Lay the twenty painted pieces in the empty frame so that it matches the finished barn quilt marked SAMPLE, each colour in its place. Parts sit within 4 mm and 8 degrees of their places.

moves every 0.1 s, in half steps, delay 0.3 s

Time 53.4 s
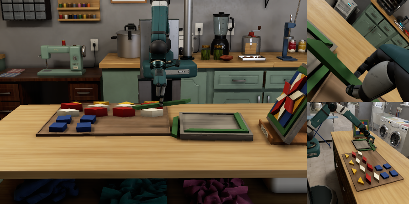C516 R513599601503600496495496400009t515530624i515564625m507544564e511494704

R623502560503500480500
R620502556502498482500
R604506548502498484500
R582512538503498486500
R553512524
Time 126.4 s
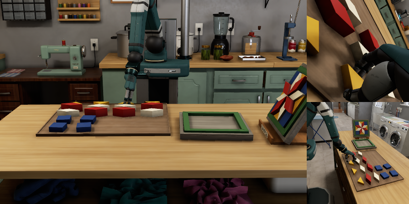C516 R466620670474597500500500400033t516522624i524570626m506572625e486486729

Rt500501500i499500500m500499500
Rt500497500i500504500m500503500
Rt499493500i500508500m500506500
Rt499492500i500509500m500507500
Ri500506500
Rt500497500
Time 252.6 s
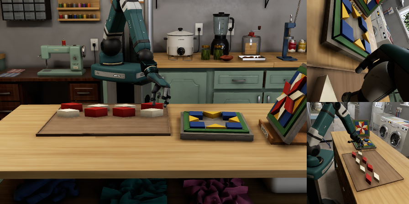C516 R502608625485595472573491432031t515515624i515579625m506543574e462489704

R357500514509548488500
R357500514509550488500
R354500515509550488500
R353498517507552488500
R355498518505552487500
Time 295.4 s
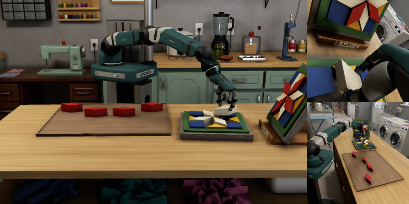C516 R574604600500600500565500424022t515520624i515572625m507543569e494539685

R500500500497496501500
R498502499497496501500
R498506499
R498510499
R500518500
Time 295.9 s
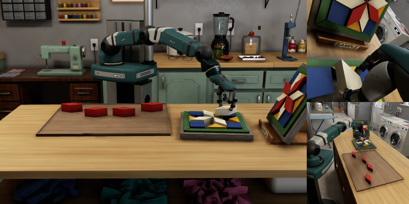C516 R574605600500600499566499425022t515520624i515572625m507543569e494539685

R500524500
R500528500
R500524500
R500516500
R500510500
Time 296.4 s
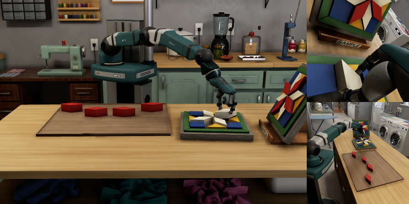C516 R574608600500600498567499426022t515520624i515572625m507543569e494541685

hold
hold
Rt499503500i501498500
Rt500501500i500499500
Rt500499500i500501500
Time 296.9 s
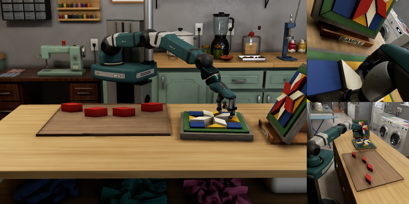C516 R574613600500600498567499426022t515520624i515572625m507543569e495543685

Rt501497500i500503500
R498492499t501495500i500505500
R497484501t500494500i500508500m500500502
R499478502t500496500i500505500m500500504
R500478500t500499500i500502500
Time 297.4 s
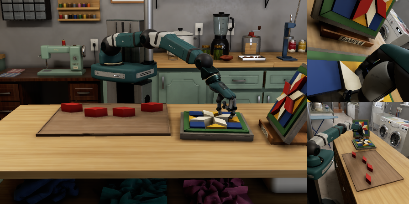C516 R574612599500600498567499426026t515517625i515575625m507543569e495543685

R500480500m500500503
R500484500
R500490500
hold
hold
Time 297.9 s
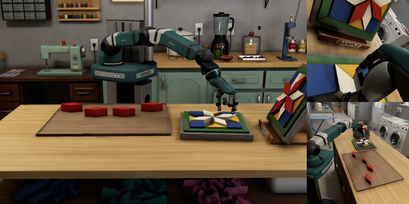C516 R574607600500600498567499426032t515514625i515579626m507543573e494540685

R483500505
R462498510499502502500
R429494519499504502500
R403496526499506502500
R384496532499508502500
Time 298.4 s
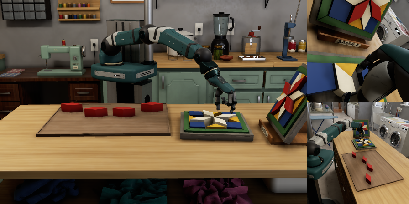C516 R570606600500600498566499425032t515514625i515579626m507543574e492533686

R377500534499508504500
R375500533499510504500
R376500531501510504500
R374500531501512504500
R372500530501514504500
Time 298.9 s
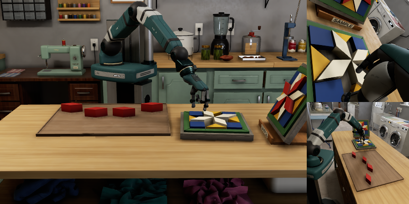C516 R540606608498600496561498421032t515514625i515579626m507543574e478506692

R372500530501514504500
R372502530501514504500
R372502530501516504500
R372500530501518504500
R372500530501518504500
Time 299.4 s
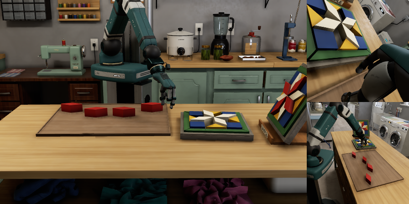C516 R507606617495600496551498414032t515514625i515579626m507543574e463492699

R375500529501518504500
R384500526501518503500
R399500521501518503500
R425502513501512503500
R450502508501508503500
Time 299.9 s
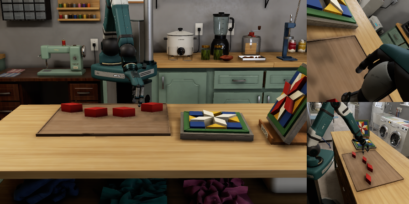C516 R475606626493600496536499407032t515514625i515579626m507543574e451485707

R473500503
hold
hold
hold
R503510510
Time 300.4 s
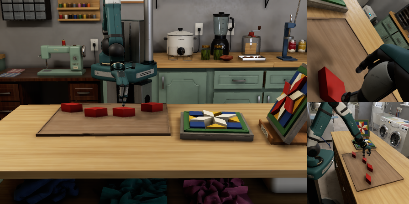C516 R463606628491600497529500404032t515514625i515579626m507543574e447483708

R508520520500498500500
R509530522500496500500
R507536522
R504530512500498500500
R502520505
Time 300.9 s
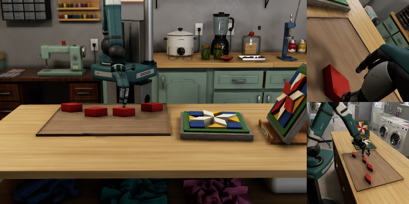C516 R464610631491600497531500405032t515514625i515579626m507543574e447484707

hold
hold
hold
hold
Rt500505500i500495500
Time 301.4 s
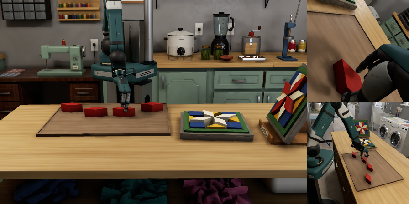C516 R465614633491600497532500405032t515514625i515579626m507543574e448486704

hold
Rt500505500i500495500
Rt500505500i500494500
Rt500504500i500494500
Rt500504500i500497500
Rt500503499i501496499
Rm500500498
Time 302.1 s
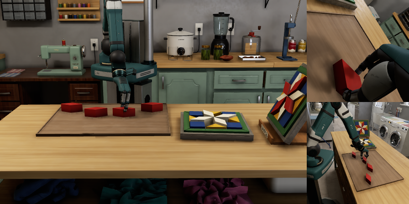C516 R465614633491600497532500405023t515520625i515573626m507543574e448486704

Rm500500497
Rt500504499
hold
Rm500500498
hold
R500500500500502500500
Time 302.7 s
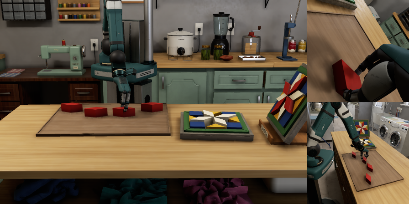C516 R465614633491600497532500405022t515520624i516572625m507543571e448486704

R498500499502510494500
R496500499503522486500
R494500500503540474500
R491500501504556461500
R491500501498564452500
R490502505493564449500
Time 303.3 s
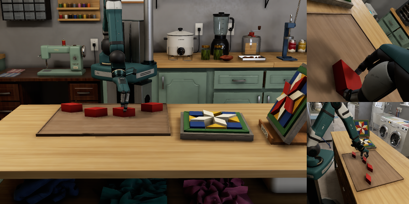C516 R465615633499600499520499402022t515520624i515572625m507543569e448486704

R491504507486562446500
R491506507480558444500
R491506507473550445500
R493506508472538449500
R495506507479524465500t502503500
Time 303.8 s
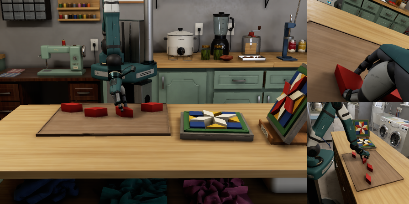C516 R465615633541589482462499407022t515521624i515572625m507543569e446488700

R499504504486512480500
R500498500496504494500
R500492500503498503500
R501476498507494511500
R506460496510490514500
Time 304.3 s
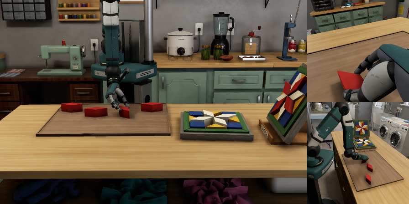C516 R464615634559566455440500420022t516520624i516572625m507543569e447495692

R523446489507488509500
R544442480504488506500
R574452467501482503500
R601466456500478500500
R618482449500478500500t499504500
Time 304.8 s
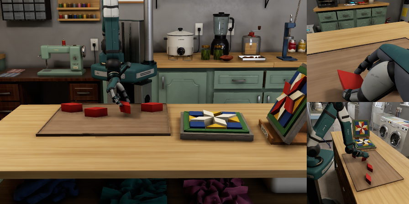C516 R467606632557573463446500416022t517520624i516572625m507543569e447485705

R625494448500478500500
R627500448500478500500
R629500449500480500500
R627500448501482498500
R627500448499484497500
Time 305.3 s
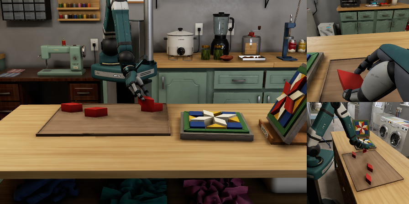C516 R496600620562574475463500407022t516520625i516572625m507543569e457488703

R627500448498484499500
R625500448498484499500
R625500450498486499500
R625502450500488500500
R623502449500488500500
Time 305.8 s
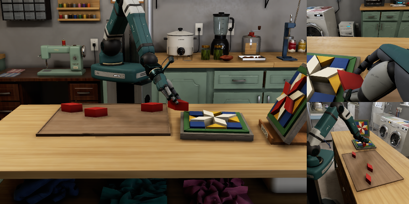C516 R530599606565574486479500402022t515520625i516572625m507543569e471500694

R616502451499490497500
R596506458499492497500
R575512470498494499500
R544514480
R521514490
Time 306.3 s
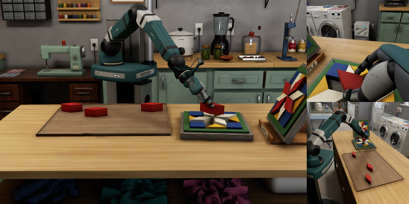C516 R560600594566575493489501401022t515520625i516572625m507543569e483516688

R506508496499500497500
hold
Rt501503499
R498500499
hold
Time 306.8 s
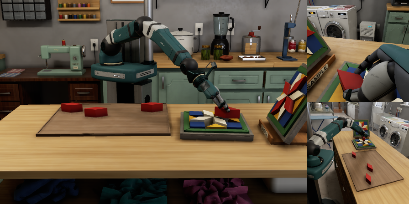C516 R572603590567574495492500400022t515520625i516572625m507543569e488528685

R498500499498500499500
R497502501496500499500
R499508502
R499516502
R500526500
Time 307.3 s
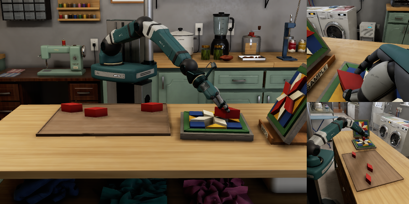C516 R572603590567574494492499400022t516520624i516572625m507543569e488528685

R500530500
R500528500
R500522500
hold
hold
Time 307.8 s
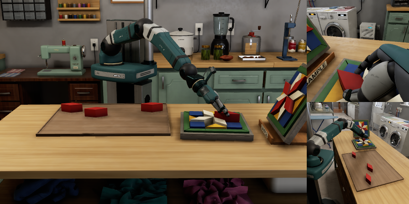C516 R572609590567574494493499400022t516520624i516572625m507543569e489532684

hold
R500502500t500502500i500499500
Rt499500500i500499500
Rt500498500i500502500
R500500500t500495500i500504500
R498494499t499493500i500506500m500500501
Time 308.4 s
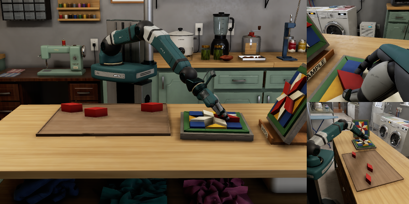C516 R572611590568573494493499400022t517520624i515572625m507543569e489533683

R498486499t499493500m500500503
R498478499t499497500m500500504
R499476502
R500480500t499501500
R500484500m500500501
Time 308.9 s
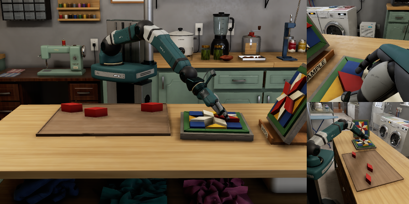C516 R572609590568573494492499400032t516514624i515578625m507543571e489531684

hold
hold
hold
R484498513498498506500
R464498528496494511500
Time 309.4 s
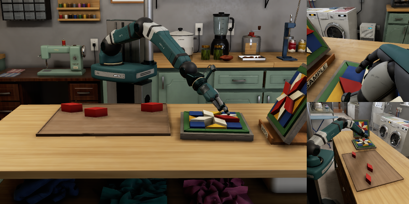C516 R572605590568573494492499400032t515514624i515579625m507543574e488529684

R435494549496490518500
R414496567495486526500
R399496578495482530500
R393496583495482532500
R393496583497480533500
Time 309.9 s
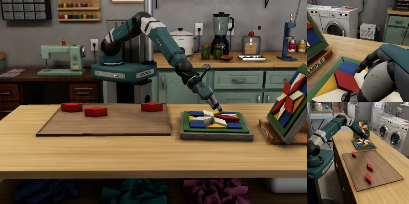C516 R561605597560580495498495400032t515514624i515579625m507543574e483515689

R395498583497480533500
R393498583497480531500
R393498583499480532500
R393498583499480532500
R393500583500482530500
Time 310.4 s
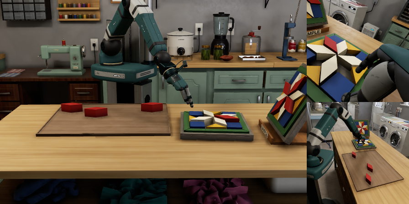C516 R534605617538592498515491402032t515514624i515579625m507543574e472497698

R400504576502484529500
R412506566502484524500
R436506547502488518500
R460504528502494511500
R481504512
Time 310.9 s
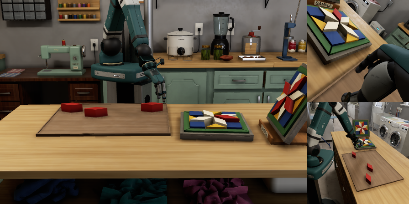C516 R502605641511599500535496407032t515514624i515579625m507543574e458483713

R492502504
hold
hold
R503508510502496501500
R508520520
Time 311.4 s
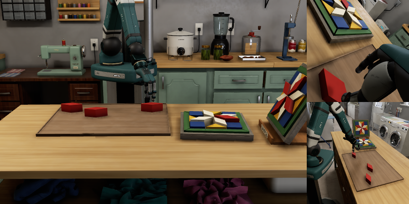C516 R495606646504600501539499408032t515514624i515579625m507543574e456481715

R510530525500494500500
R509536522
R506530513
R502518505
R499508502
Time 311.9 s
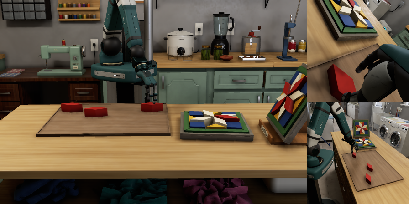C516 R496612651503600502542500409032t515514624i515579625m507543574e458483713

hold
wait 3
Rt500505500i500495500
hold
Rt500505500i500495500
Rt500504500i500495500
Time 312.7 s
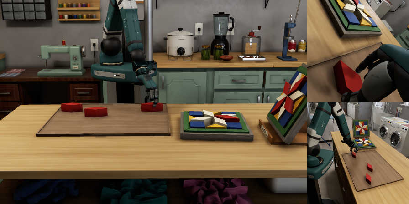C516 R496614651504600502543500410032t515514624i515579625m507543574e459484711

Rt500504500i500495500
Rt500504500i500498500
Rt500502499i500497499
Rt500502499i500496499m500500498
Rt500503499i500495499m500500497
Rt500504500
Rm500500497
hold
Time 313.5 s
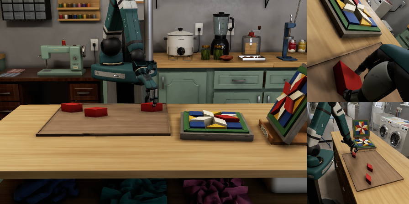C516 R496614651504600502543500410023t515520624i515572625m507543572e459484711

hold
R501500492502508494500
R502500484504520489500
R500500470506534477500
R498500459505548468500
R498502452505554462500
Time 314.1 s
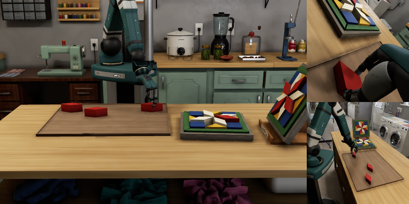C516 R497614650508600503536500407022t515520624i515571625m507543569e459484710

R498502452503554456500
R497504463497552450500
R492506474491548448500
R492506486490538452500
R495504496490528462500
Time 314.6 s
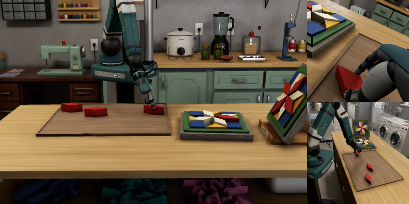C516 R498614639540591497494499400022t515520625i515571625m507543569e460488705

R496502501495514479500
R497500501
R500490500501496504500
R501478498503492514500
R504462495505490515500
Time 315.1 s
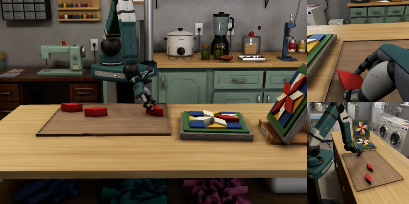C516 R498615636565573478468500405022t515520625i515571625m507543569e462494697

R511448493504490512500
R531440479502490507500
R552442462501492503500
R577456445500490500500
R597472433500488500500
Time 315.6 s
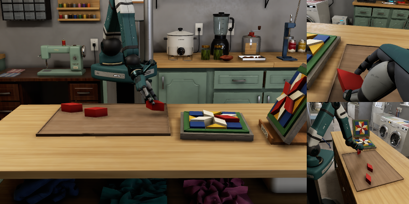C516 R500606634558580485475500403022t515520625i515571625m507543569e459487705

R607488428500488500500
R610496427500488500500
R607500428498490499500
R602500431498492499500
R585506442498494499500
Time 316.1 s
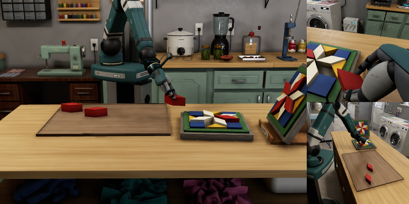C516 R524598618559580491485500401022t515520625i515571625m507543569e464490704

R563512455498496499500
R537514473
R517512487
R505508498498500499500
hold
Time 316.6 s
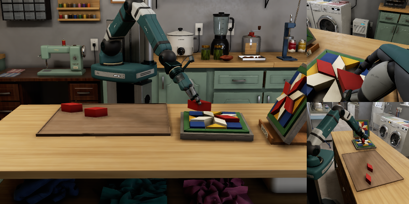C516 R547599603559580495492500400022t515520625i515571625m507543569e476504693

hold
hold
R498500499
R498502499
R500508500
R500514500
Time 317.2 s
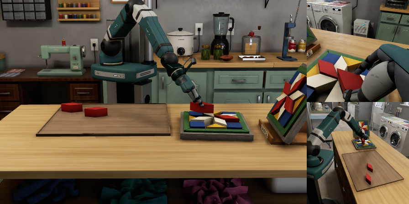C516 R548601602560580495492500400022t515520625i515571625m507543569e477507692

R500520500
R500524500
R500528500
R500530500
R499526502
